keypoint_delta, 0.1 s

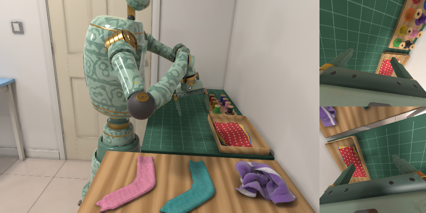R 161 363 921, 27 96 -1, -96 27 4, 110. L 173 364 1234, 26 97 -1, 97 -26 -4, 110. Base. Camera 521, 1 36 93, 100 -4 0

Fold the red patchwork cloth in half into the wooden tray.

done
